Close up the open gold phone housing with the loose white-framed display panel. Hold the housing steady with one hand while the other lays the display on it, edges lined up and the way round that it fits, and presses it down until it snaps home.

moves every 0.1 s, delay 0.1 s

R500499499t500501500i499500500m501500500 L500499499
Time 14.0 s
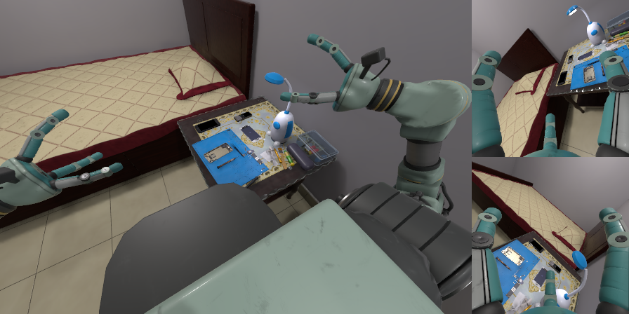C551 R538546346416507554554497584142t500418647i571541647m429541647e616601291 L416569313556507583581517444142t500582647i571459647m429459647e382614214

R499503504500501498500t500509500i492496500m508496500
R497509511499502495500t500512500i490494500m510494500
R493519522498503491500t500511500i491494500m509494500
R489530531497504487500t500508499i491495499m509495499
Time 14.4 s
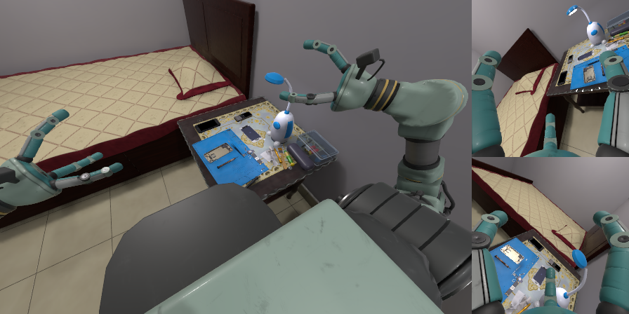C551 R537547348417510555555495583128t500428647i562536647m438536647e617600291 L416569313556507583581517444142t500582647i571459647m429459647e382614214

R485538537496505484500t500506500i491495500m509495500
R482542539496505482500t500505500i491495500m509495500
R480544538496505482500t500506500i490494500m510494500
R478546537496505482500t500507500i490494500m510494500
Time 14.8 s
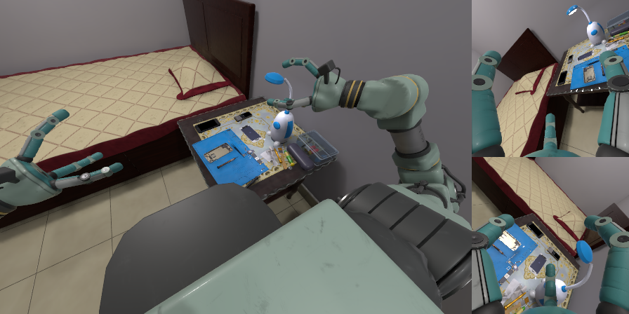C551 R533560360423526558558489581107t500436647i552530647m448530647e620593294 L416569313556507583581517444142t500582647i571459647m429459647e382614214

R477546533496505483500t500508500i490494500m510494500
R476545529496504484500t500508500i491495500m509495500
R477541523496503485500t500508500i496498500m504498500e499444533
R481535517497503488500t500508500i497498500m503498500e497448529
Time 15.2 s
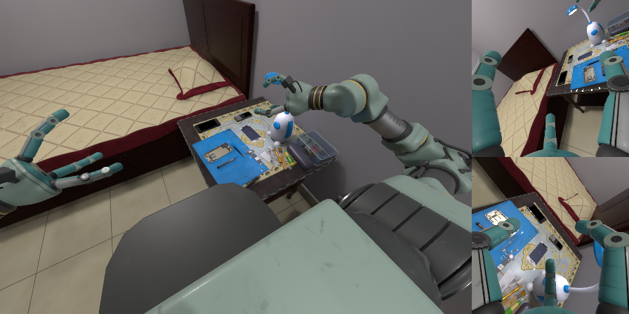C551 R525576372432543560559482579083t500445647i541524647m459524647e621580303 L416569313556507583581517444142t500582647i571459647m429459647e382614214

R486528512498503490500t500508500e494468524
R490524509498502492500t500501500i494497499m506497499e488495520
R490522509498502493500t500501500i499499500m501499500e482520519
R485530509497502491500t500506499i493496499m507496499
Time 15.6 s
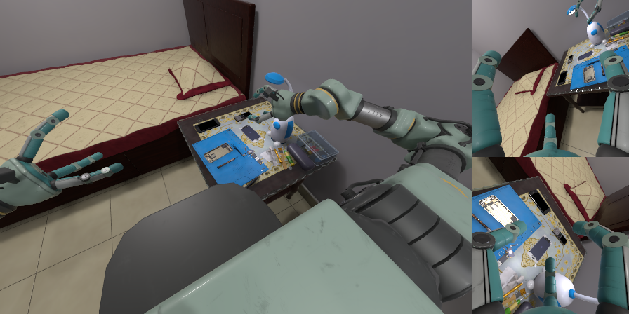C551 R520587377440553560559477578073t500452647i537521646m463521646e618570313 L416569313556507583581517444142t500582647i571459647m429459647e382614214

R479540509496502488500t500518497i482490495m518490495
R475550508496502485500t500502500i502501500m498501500
R474554506495502484500
R478552505496502485500
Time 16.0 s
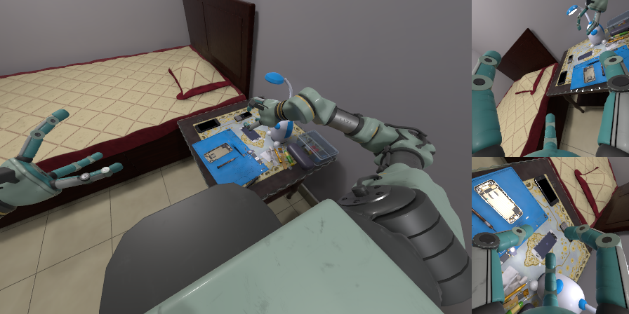C551 R514600380449562559557473578056t500461646i530517645m470517645e610579319 L416569313556507583581517444142t500582647i571459647m429459647e382614214

R483546505496502487500
R487542507497502489500e476509516
R494539513497502491500e482503513
R500538522497501492500
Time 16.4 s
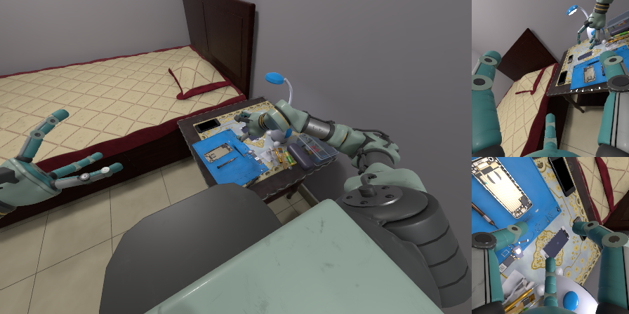C551 R509618382461572557555468578073t500455647i538522646m462522646e598588327 L416569312556507583581517444142t500582647i571459647m429459647e382614214

R510534533498501494500
R518529541
R525524548499500498500
R528521550
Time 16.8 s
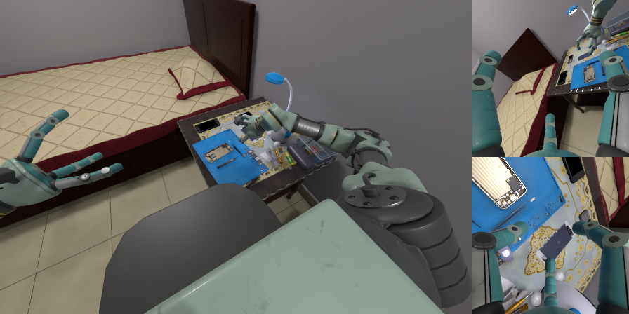C551 R512628393465575556553467578073t500455647i538522646m462522646e596589328 L416569312556507583581517444142t500582647i571459647m429459647e382614214

R526516545500500500500
R521512536
R513506523
R507502511
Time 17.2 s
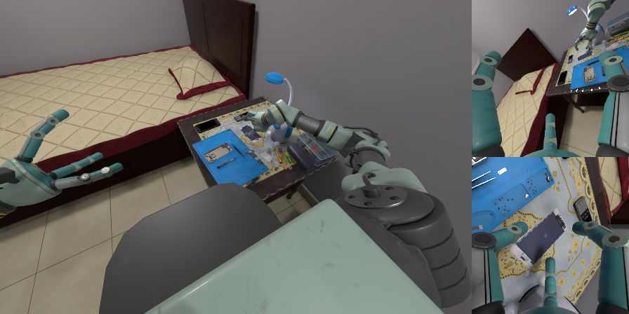C551 R521634408465576555553468578073t500455647i538522646m462522646e594589329 L416569312556507583581517444142t500582647i571459647m429459647e382614214

hold
R501499500
hold
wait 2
R500498499
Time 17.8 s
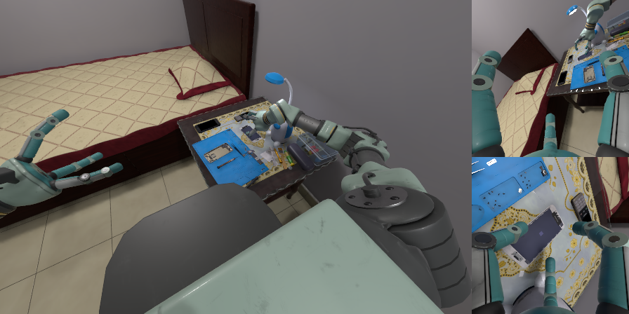C551 R521635409465575556553467578073t500455647i538522646m462522646e594589329 L416569312556507583581517444142t500582647i571459647m429459647e382614214

R500497499
hold
R500497499
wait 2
R499504501
R499509504
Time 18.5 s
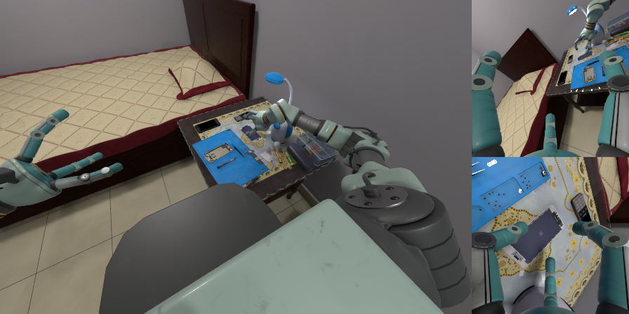C551 R521634409465575556553467578073t500455647i538522646m462522646e594589329 L416569312556507583581517444142t500582647i571459647m429459647e382614214

R498515506
R498516507
R498514505
R499512502
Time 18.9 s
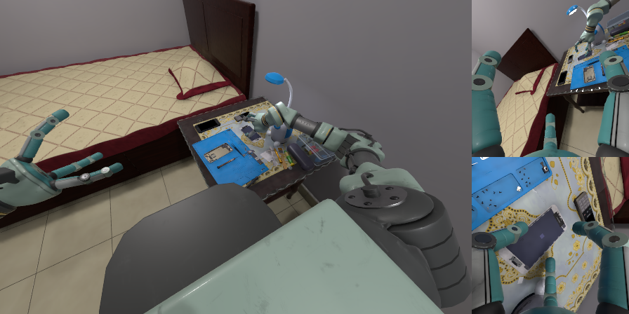C551 R521639411465576555553467578073t500455647i538522646m462522646e592591329 L416569312556507583581517444142t500582647i571459647m429459647e382614214

R500510500
R500508499
hold
hold
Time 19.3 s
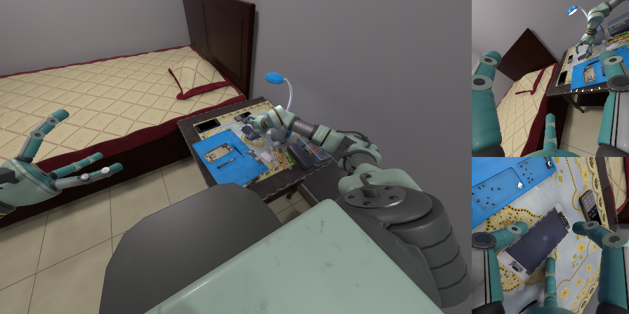C551 R521643411465575556553467578073t500456646i538522646m462522646e591593329 L416569312556507583581517444142t500582647i571459647m429459647e382614214

hold
Rm506497500
Rt500509500m505497501
hold
Rm505497500
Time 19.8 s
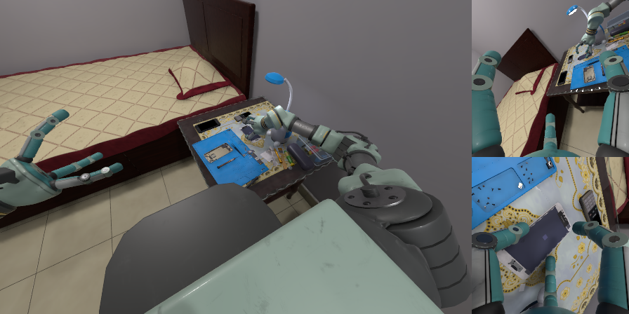C551 R521643411465576555553467578066t500461647i538522646m466521647e591594329 L416569313556507583581517444142t500582647i571459647m429459647e382614214

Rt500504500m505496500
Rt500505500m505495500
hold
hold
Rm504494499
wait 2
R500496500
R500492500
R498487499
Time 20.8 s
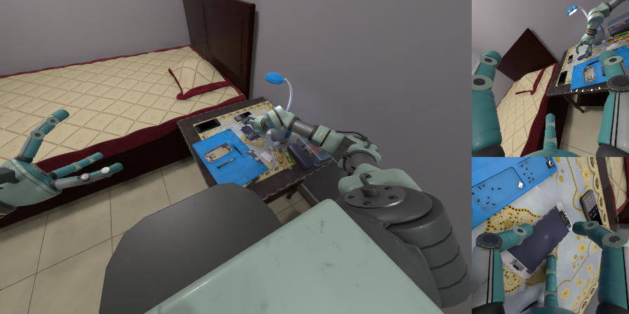C551 R521643411465576555553467578065t500462648i538522646m466521648e591593329 L416569312556507583581517444142t500582647i571459647m429459647e382614214

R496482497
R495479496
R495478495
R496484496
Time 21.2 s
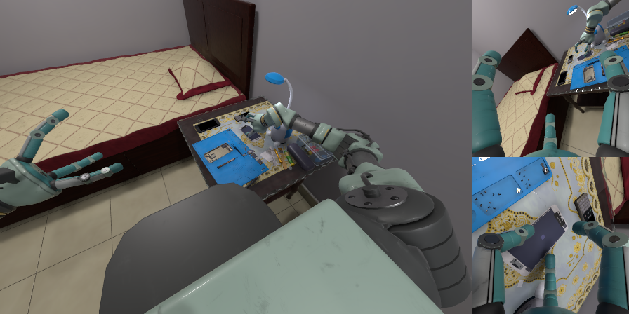C551 R520638411465575556553467578060t500466647i538522646m469517647e591592329 L416569312556507583581517444142t500582647i571459647m429459647e382614214

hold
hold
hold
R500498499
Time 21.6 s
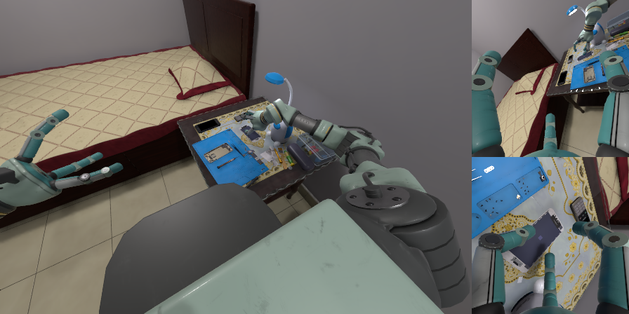C551 R519635410465575556553467578058t500467647i538522646m470516647e592590330 L416569312556507583581517444142t500582647i571459647m429459647e382614214

hold
R500500501500499500500t500491500i499499500m493505499
R501504503
R502508505501498499500
R503510506501497499500
R503510506m499501500
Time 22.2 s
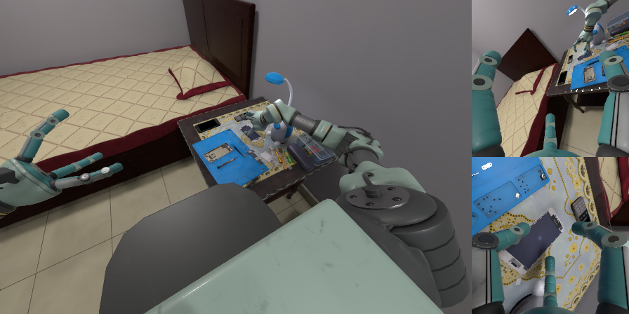C551 R519637411465575555552467579069t500458647i538521646m464520646e591590330 L416569312556507583581517444142t500582647i571459647m429459647e382614214

R502509503
R501507501
R500504500
R500502500
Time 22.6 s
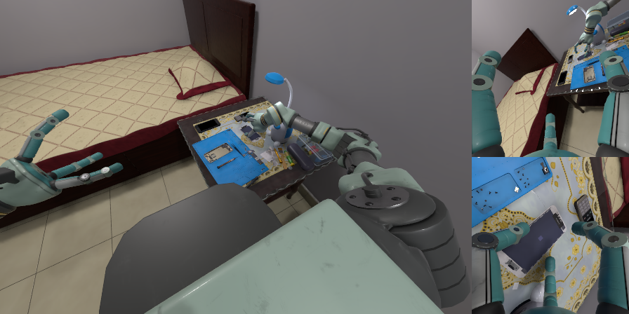C551 R520640412464576555551466579069t500458647i538521646m463521646e590592330 L416569312556507583581517444142t500582647i571459647m429459647e382614214

hold
hold
hold
R499501499
R499504499
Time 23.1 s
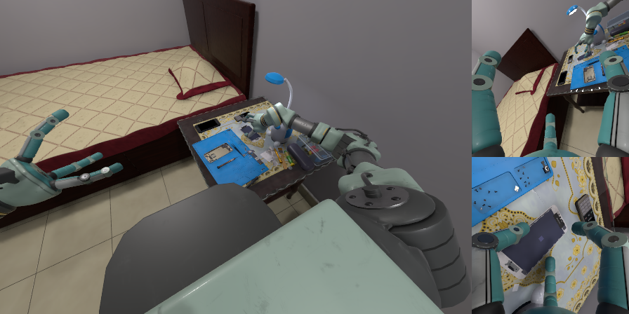C551 R520641413464575555551466579069t500458647i538521646m463521646e590592330 L416569312556507583581517444142t500582647i571459647m429459647e382614214

R499507499
R500507499
hold
R501502499t500499500
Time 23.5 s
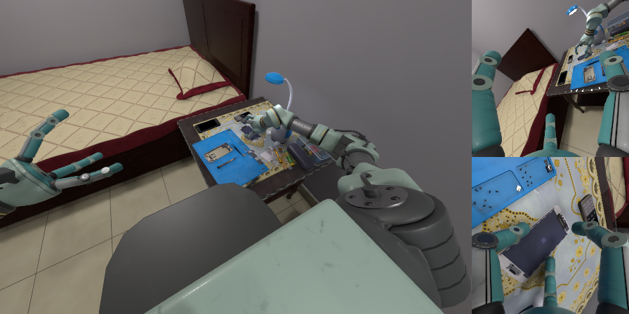C551 R519643412464575555551466579069t500458647i538521646m464521646e590593330 L416569312556507583581517444142t500582647i571459647m429459647e382614214

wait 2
Rt500509500m504498501
hold
Rt500507500m503498501
Rt500504500m500498501
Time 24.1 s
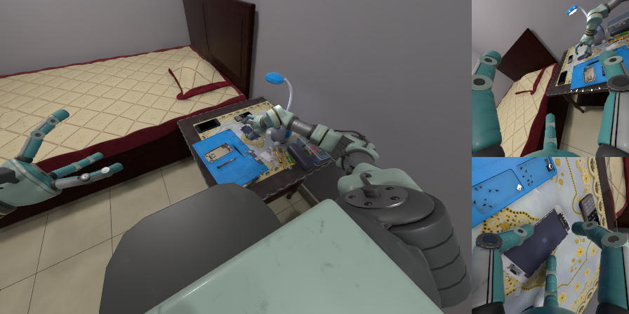C551 R519643413464575555551466579063t500464647i538521646m467521647e590593330 L416569312556507583581517444142t500582647i571459647m429459647e382614214

Rt500504500
Rt500505499m500497500
Rt500506499
Rm500496500
Rt500506500
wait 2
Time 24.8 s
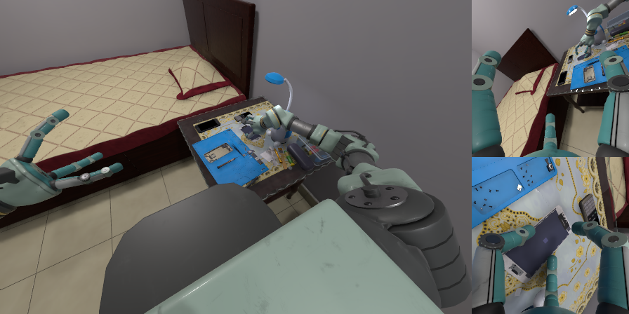C551 R519643413464575555550466579062t500467648i538521646m467523648e589593330 L416569312556507583581517444142t500582647i571459647m429459647e382614214

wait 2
R501497499
R501493499
R501487500
R500482500
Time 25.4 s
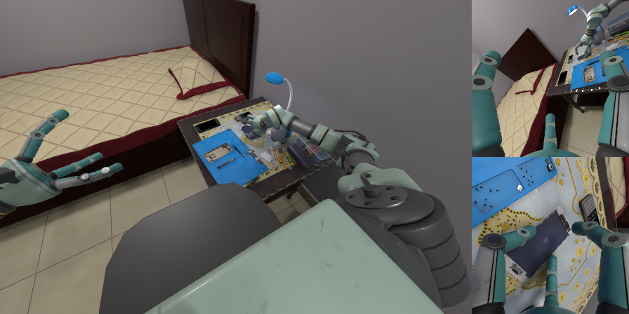C551 R520643412464576555550466579062t500468648i538521646m465523648e590593330 L416569313556507583581517444142t500582647i571459647m429459647e382614214

R498478498
R497478497e500495503
R497483497
hold
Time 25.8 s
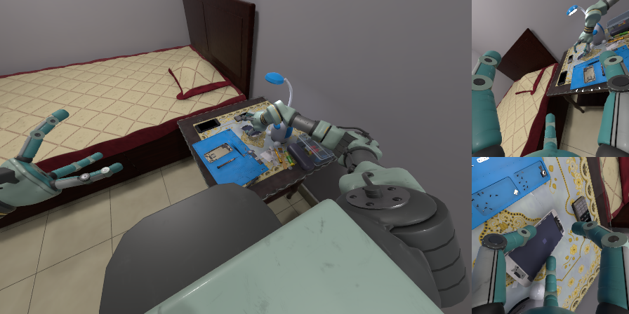C551 R519636412464575555551466579063t500468648i538521646m464522648e591590330 L416569312556507583581517444142t500582647i571459647m429459647e382614214

hold
hold
hold
R493494494498500505500 L503499501500501501500t500492500i493504500m507504500
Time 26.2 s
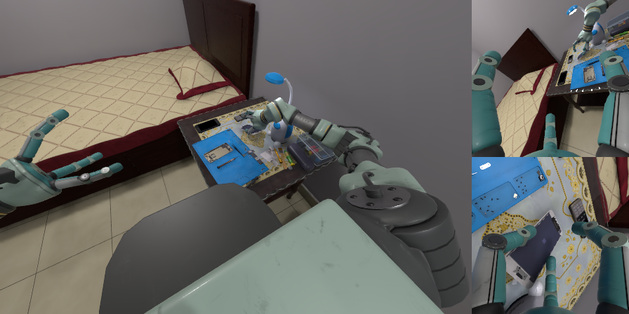C551 R519635412464575555551466579063t500468648i538521646m464522648e591590331 L416569312556507583581517444142t500582647i571459647m429459647e382614214

R485489487495501510500 L507499502500502502500t500488500i489506500m511506500
R474483478491502517500 L513500505499503503500t500489500i490506500m510506500
R466479472488504523500 L518501507498504504500t500491500i491505500m509505500
R463480470485504526500 L521501509498505505500t500494500i490506500m510506500
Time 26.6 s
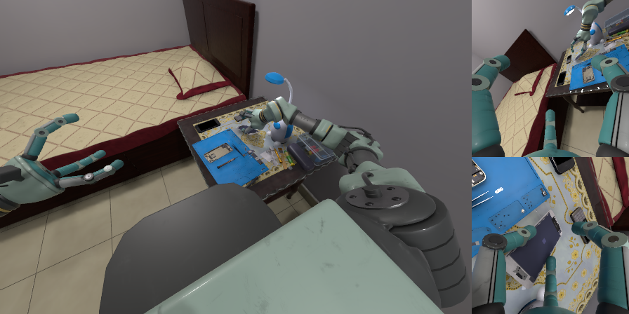C551 R513632407456574551555478580063t500468648i538521646m464522648e591591330 L419569314557509582579519442123t500570647i560465647m440465647e382613215

R464482471483505527500 L522501509498506505500t500495500i490506500m510506500
R467486472481505527500 L522501510498506505500t500495500i491505500m509506500
R469488473480505526500 L522501509498506505500t500493500i490506500m510506500
R471489474479505525500e490522491 L521501510498506505500t500492500i490506500m510506500
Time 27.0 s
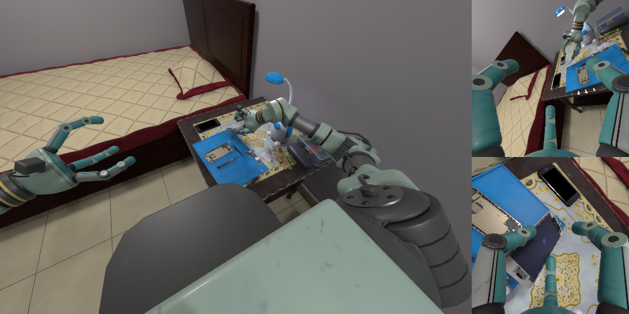C551 R501626398437566540562511578063t500468648i538521646m464522648e591595328 L426570317562514577574522437102t500563647i549471647m451472647e380611221

R473489475478505524500e489523491 L521500509498506505500t500492500i491505500m509505500
R475489475476504523500 L521501510498506505500t500492500i496502500m504502500
R477489476475503523500 L522501509498506505500t500492500i497502500m503501500
R479488476475503522500 L522501509498506505500t500491500
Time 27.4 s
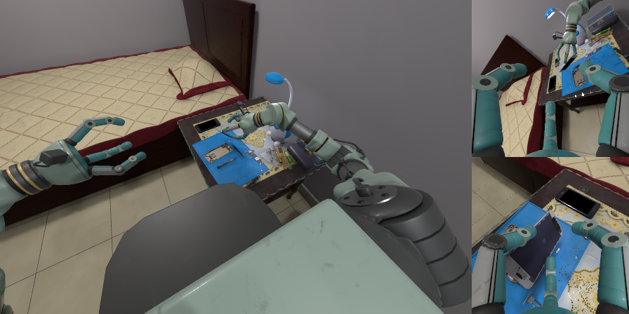C551 R491622389420554527556550565063t500468648i538521646m464522648e587603324 L434571321566520572568524431081t500552647i540477647m460477647e380608230

R481488475474502520500 L522501509498506505500t500498500i493504499m507504499e503493525
R483487475473501519500 L522501510498506505500t500486497i478512494m522513494e504493526
R485487475472500518500 L522501510498506505500t500496499i496502499m504503499e505493526
R486487476472500517500 L522501510498506505500t500499500i506497501m494497501
